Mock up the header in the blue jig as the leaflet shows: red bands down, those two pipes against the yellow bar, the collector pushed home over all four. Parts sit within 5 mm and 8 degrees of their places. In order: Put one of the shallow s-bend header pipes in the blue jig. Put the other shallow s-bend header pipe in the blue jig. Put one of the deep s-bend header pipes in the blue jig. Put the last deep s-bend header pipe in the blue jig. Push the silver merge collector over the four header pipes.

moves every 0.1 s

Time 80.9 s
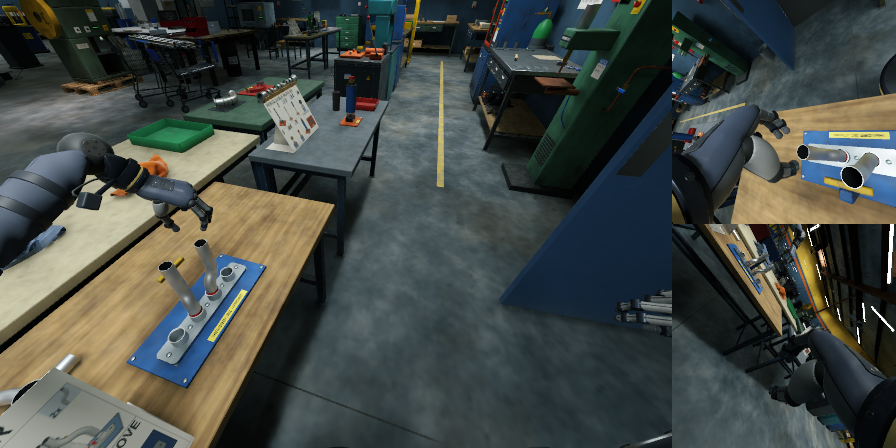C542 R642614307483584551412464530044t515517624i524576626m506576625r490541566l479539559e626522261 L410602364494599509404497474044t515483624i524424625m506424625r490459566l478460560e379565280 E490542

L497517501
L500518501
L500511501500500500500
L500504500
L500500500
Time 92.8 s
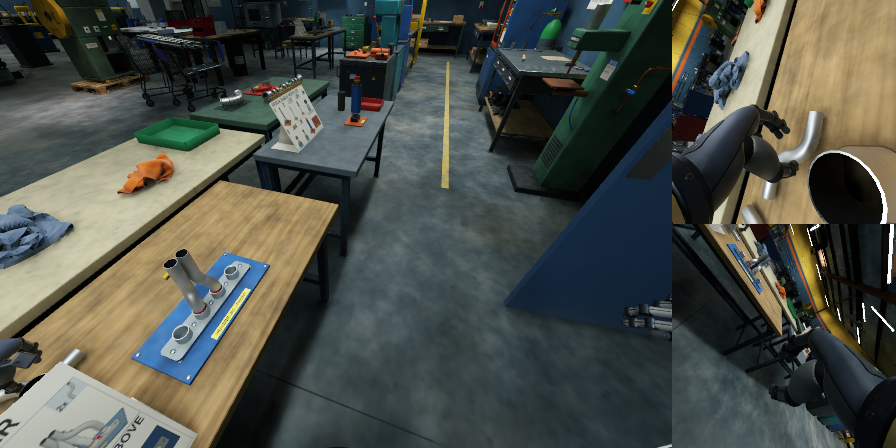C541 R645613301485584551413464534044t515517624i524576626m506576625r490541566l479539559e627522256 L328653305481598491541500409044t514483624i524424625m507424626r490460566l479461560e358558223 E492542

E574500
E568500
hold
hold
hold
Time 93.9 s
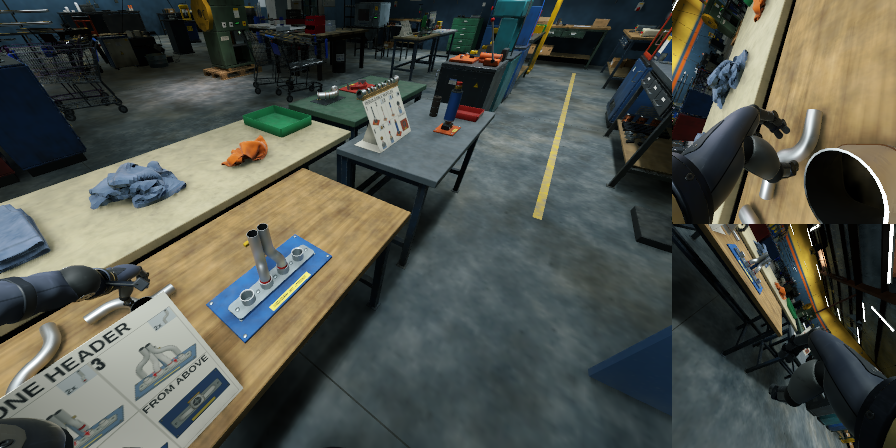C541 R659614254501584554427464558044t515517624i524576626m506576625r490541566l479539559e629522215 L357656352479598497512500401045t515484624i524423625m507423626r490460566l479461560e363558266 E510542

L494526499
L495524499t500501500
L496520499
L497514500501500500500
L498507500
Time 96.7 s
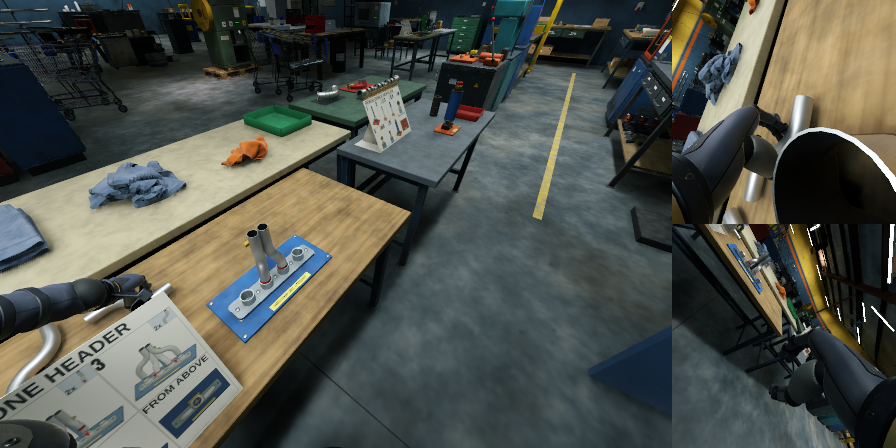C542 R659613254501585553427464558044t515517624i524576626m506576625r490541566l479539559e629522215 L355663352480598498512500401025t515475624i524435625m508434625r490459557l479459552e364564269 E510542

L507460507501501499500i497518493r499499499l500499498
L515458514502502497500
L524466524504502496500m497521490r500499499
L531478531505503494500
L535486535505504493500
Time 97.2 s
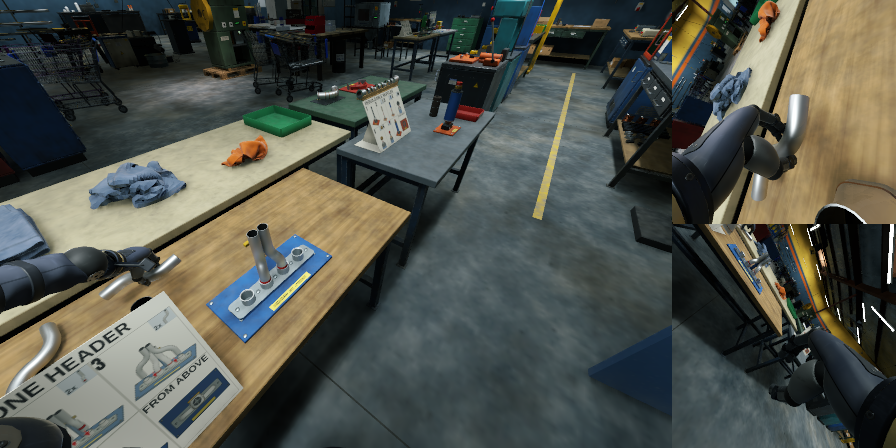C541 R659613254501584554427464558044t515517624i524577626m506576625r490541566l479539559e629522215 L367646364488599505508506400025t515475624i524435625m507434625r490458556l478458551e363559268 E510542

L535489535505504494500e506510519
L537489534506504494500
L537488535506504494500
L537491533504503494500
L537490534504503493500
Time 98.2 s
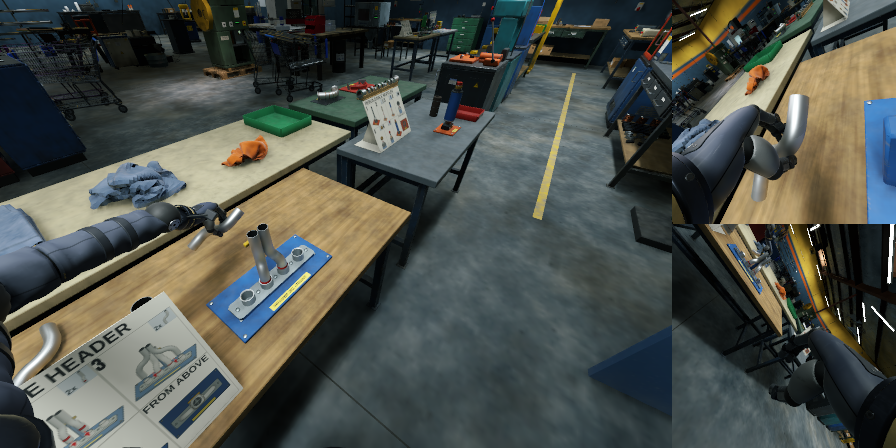C542 R659614254501584553427464558044t515517624i524576626m506576625r490541566l479539559e629522215 L409635402514597521498522402025t515475624i524435625m507434625r490458556l478458551e377572293 E510542

L536484533505502494500
L536483531506502495500
L537482530506502495500
L538482529506502494500
L538482529506502494500t505460482i497517494m498522490r499499500
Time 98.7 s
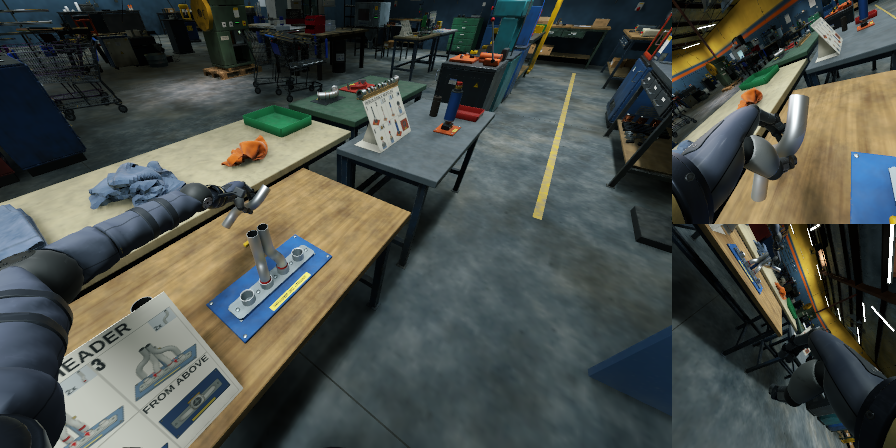C542 R659614254501584553427464558044t515517624i524577626m506576625r490541566l479539559e629522215 L431626419526592530498531405025t516475624i524435625m507434625r490458556l478458551e390576306 E510542

L538481528506502494500
L539481526507502494500e528500521
L541482524508502494500e529500519
L542483522508502493500e530503517
L544485519509501493500e530506514
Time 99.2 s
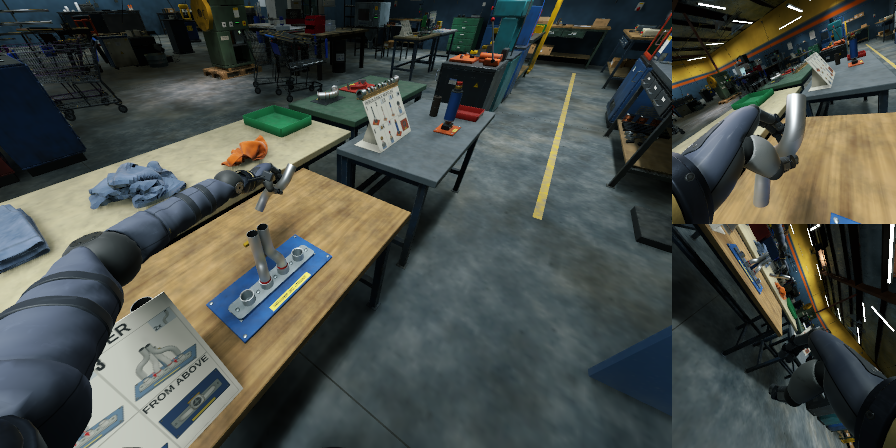C542 R659614254501585553427464558044t515517624i524576626m506576625r490541566l479539559e629522215 L454616433539583540499544410025t518475624i523435625m507436625r490457556l478458551e406577317 E510542

L545486516510501493500
L547488513511501492500
L548490509511501491500t501460482m498520490
L547493504512500491500
L544496500512499491500
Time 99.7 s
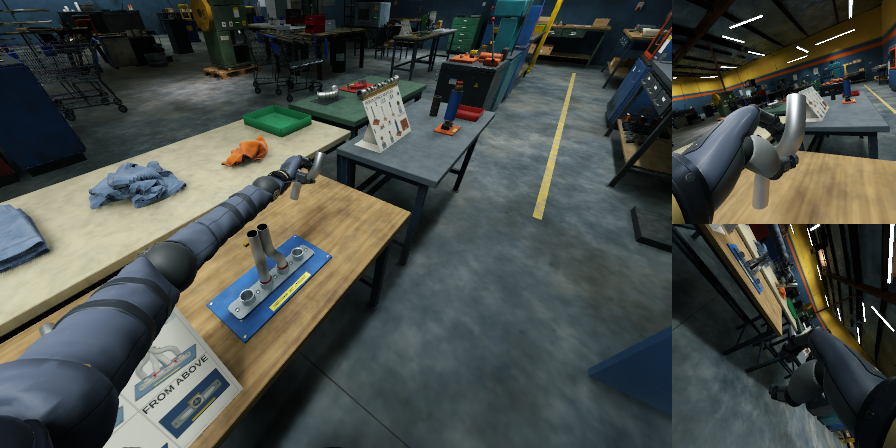C542 R659614254501585553427464558044t515517624i524576626m506576625r490541566l479539559e629522215 L481611438552566555506561421025t518475624i523435625m506436625r490457556l478458551e425586320 E510542

L536502494511498491500
L527504488511497491500
L520507484510496491500t499460482
L514508478511494490500
L508511470512491490500
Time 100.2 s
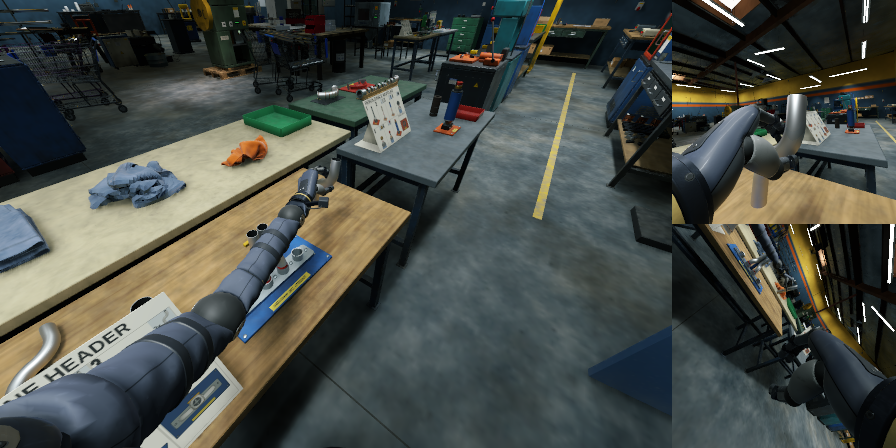C542 R659614254501585553427464558044t515517624i524576626m506576625r490541566l479539559e629522215 L494614430557544570524572435025t517475624i523435625m506436625r490457556l478458551e444608308 E510542

L499513461511489490500
L491512455510489489500
L486510452509489490500e515532447
L485507451507491492500e505526449
L485504453506493494500e497521453
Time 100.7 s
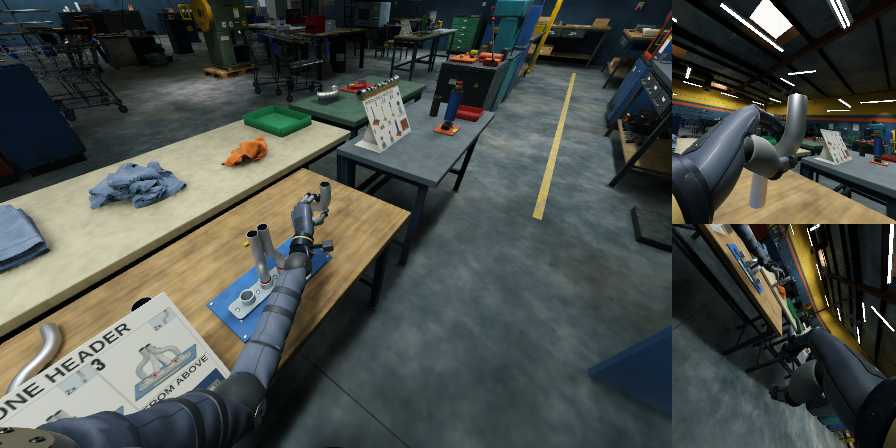C542 R659614254501584553427464558044t515517624i524577626m506576625r490541566l479539559e629522215 L487620405547524585547575453025t517475624i523435625m506436625r490457556l478458551e456629280 E510542

L487503456505494495500e492517458
L490502461504495495500t499460482e489513465
R500500499 L492502467503497496500e486509471
L493501473503498497500e486506478
L494500478503498497500e487504483
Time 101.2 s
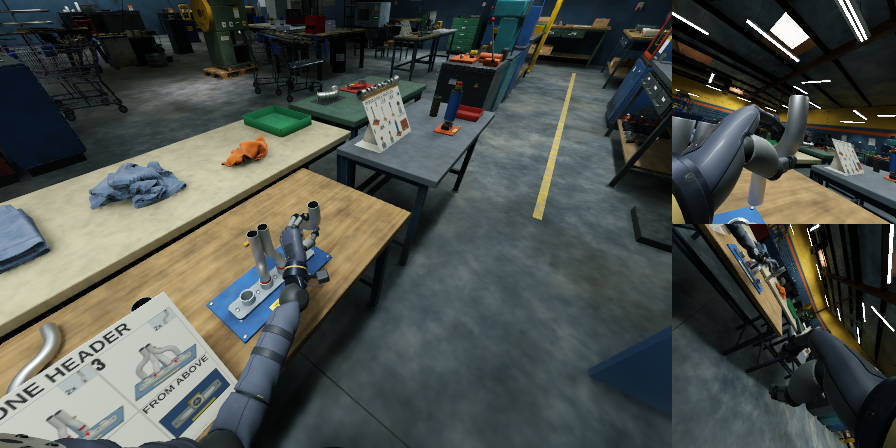C542 R659614253501584553427464558044t515517624i524576626m506576625r490541566l479539559e629522215 L481622387541515590556573462025t515475624i523435625m506435625r490457556l478458551e450635261 E510542

L498500487e491503491
Le496501498
L500499500
hold
hold
hold
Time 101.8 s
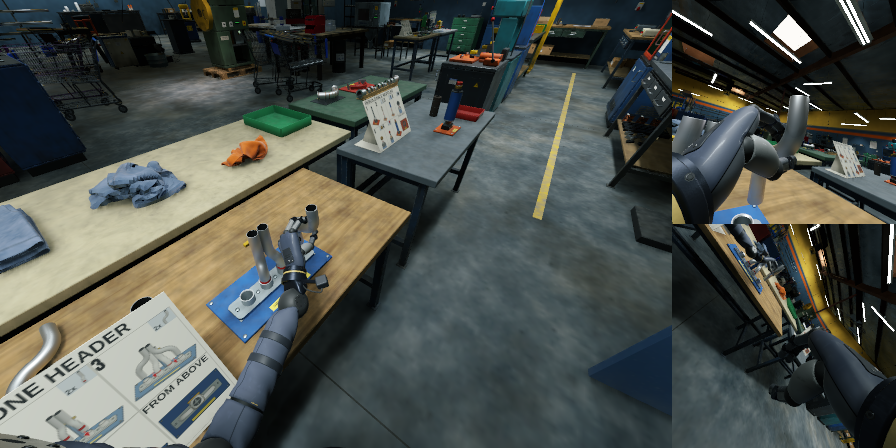C542 R659614253501584554427464558044t515517624i524576626m506576625r490541566l479539559e629522215 L480622385541514590557573463025t515475624i523435625m506435625r490457556l478458551e448636258 E510542

L500499499
R500500500 L500499498
hold
hold
hold
L500503501497498501500
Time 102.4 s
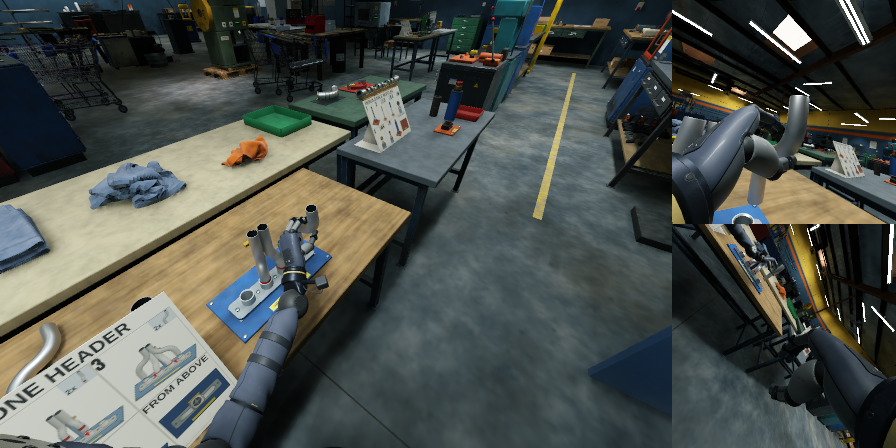C542 R659614254501584554427464558044t515517624i524576626m506576625r490541566l479539559e629522215 L480622384541514590557573463025t515475624i523435625m506435625r490457556l478458551e448636258 E510542

L501506501493497503500t501460483i499516495e515499495
L501508501492498503500
L501508501494498503500
L501509500495498502500e511499496
L500509500496499502500e505500498
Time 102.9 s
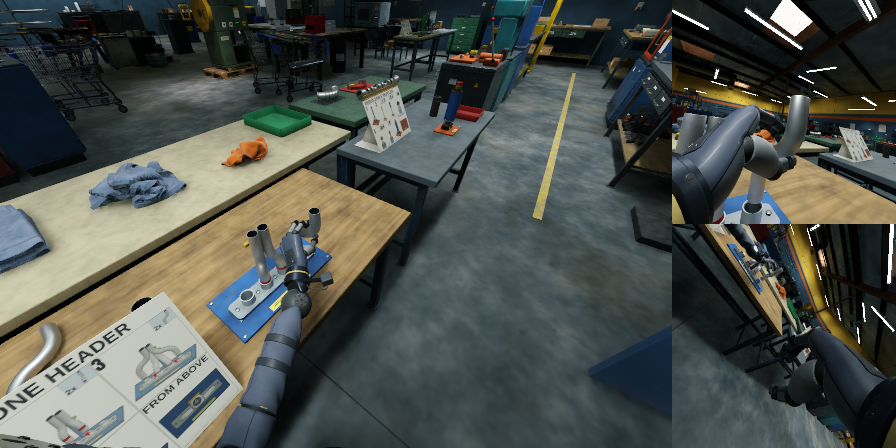C542 R659614254501584553427464558044t515517624i524576626m506576625r490541566l479539559e629522215 L481627385536527589556571457025t514475624i524435625m506435625r490457556l478458551e456635255 E510542

Le502500499
L500501499
hold
hold
L499499500
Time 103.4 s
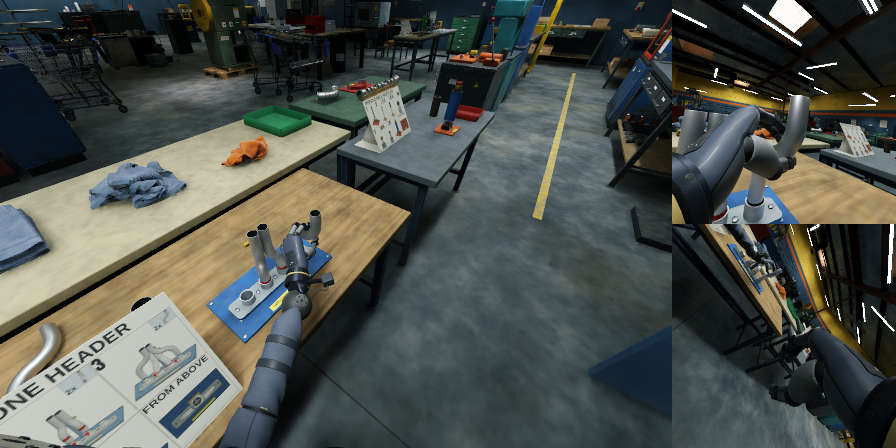C542 R659614254501584553427464558044t515517624i524576626m506576625r490541566l479539559e629522215 L481628385536528589555571455025t514475624i524436625m506435625r490457556l478458551e456635255 E510542

L499500500501500500500
L499502501e486502505
L499503501501500501500e485501505
L499502500e490500503
L501503499e492500503
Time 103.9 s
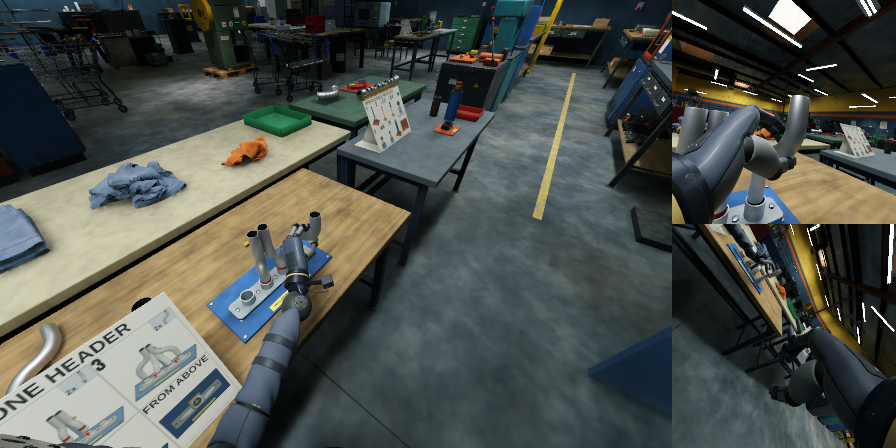C542 R659614254501584553427464558044t515517624i524577626m506576625r490541566l479539559e629522215 L481630385535528589555572456025t514475624i524436625m506435625r490457556l478458551e451636256 E510542

R500500500 L500504499e492501503
L500505500e492501503
L499505500e491500504
L499505500e493500503
L500505500e496500502
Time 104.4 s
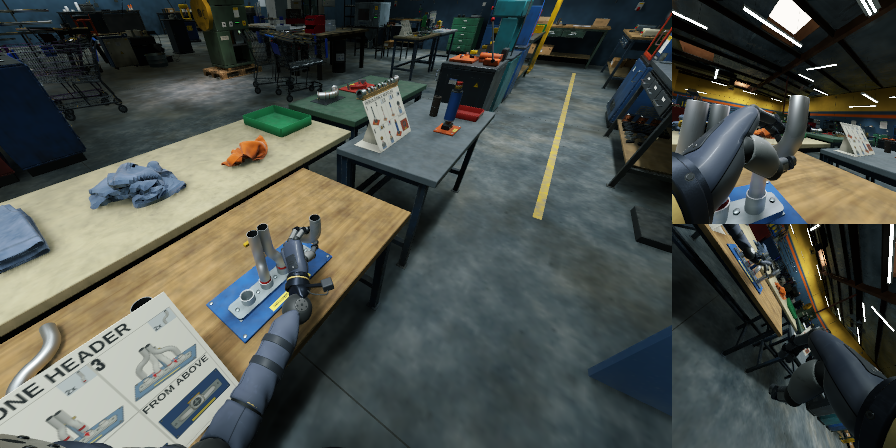C542 R659614254501584553427464558044t515517624i524576626m506576625r490541566l479539559e629522215 L481633385535528589555571456025t514475624i524435625m506435625r490457556l478458551e447636258 E510542

L500505500e497500502
L500504499
L500505499
L500505500t503460482m499521489
L499505500
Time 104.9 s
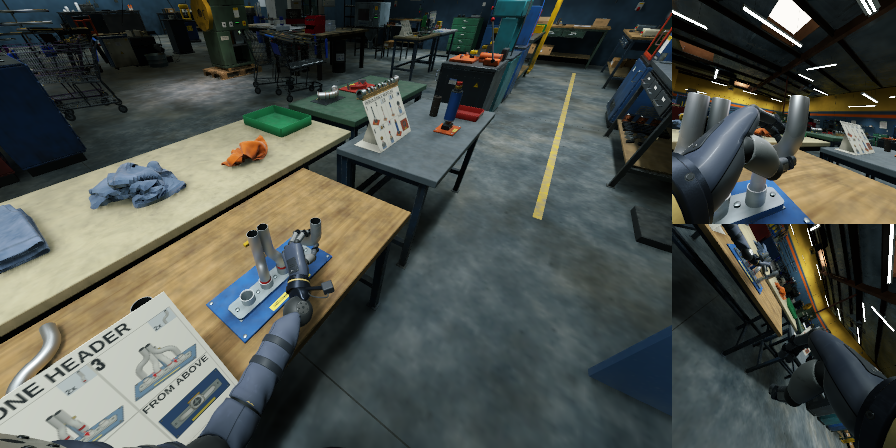C542 R659614254501584553427464558044t515517624i524576626m506576625r490541566l479539559e629522215 L481636385535528589555572456025t514475624i524435625m505435625r490457556l478458551e446636259 E510542

L499505500
L500505500
L500505500
L500505500
L499505500
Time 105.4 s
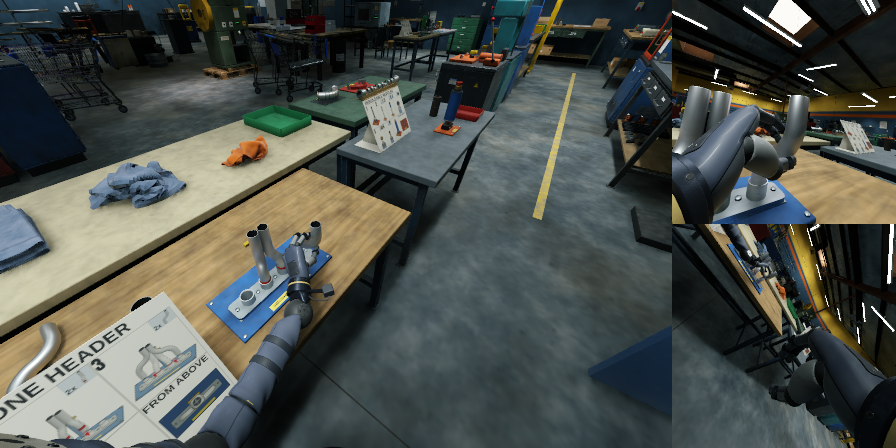C542 R659614254501584554427464558044t515517624i524576626m506576625r490541566l479539559e629522215 L481639385535527589554572457025t514475624i524436625m505435624r490457556l478458551e444636260 E510542

L499503500
hold
hold
hold
L499501501500500499500t501478494i499508498m500511496
Lt499500500i500501500m500501500
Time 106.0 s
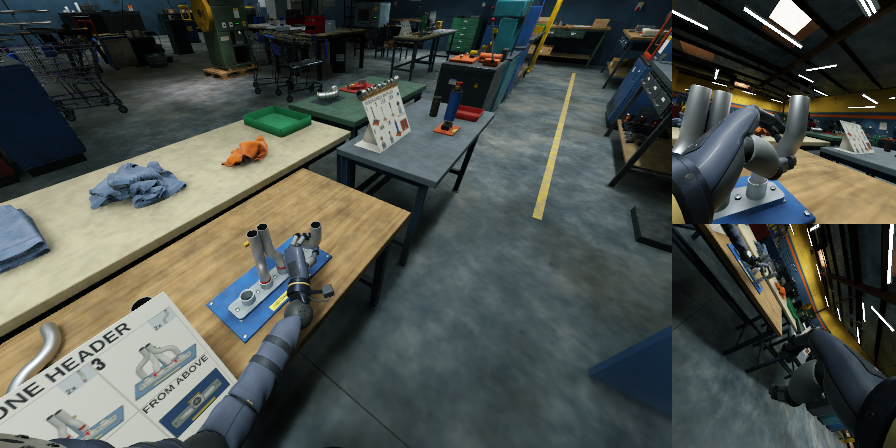C541 R659614254501584554427464558044t515517624i524576626m506576625r490541566l479539559e629522215 L481639385536527590555572457026t514476624i524435625m505434625r490457556l478458551e444636261 E510542

Lt500501500i500499500m500499500
Lt500502500i500497500m500497500
Lt500502499i500496500m500496500
L499499498t500506499i500492500m500492500r500501502l500501501
L495496486t500507500i500492500m500492501r500501504l501502505
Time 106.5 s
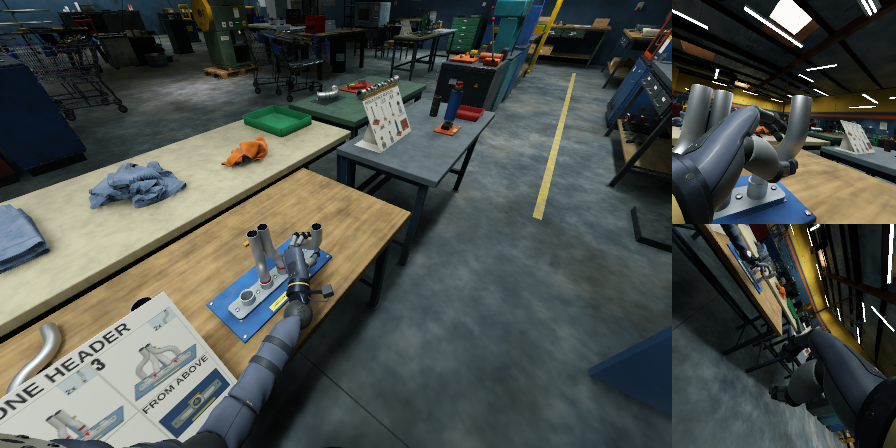C542 R659614254501584553427464558044t515517624i524576626m506576625r490541566l479539559e629522215 L480639385535527590555571457036t515481624i524430625m505429625r490458557l478459551e444636260 E510542

L493493473500501501500m501495500l500501504
L503494466500506504500t500500501m501498500r500501506l501502504
R500499498 L516495465500510508500l500501504
R500500499 L526498473499513510500r500501505l501501504
L531500483499514511500t500498500r500500502
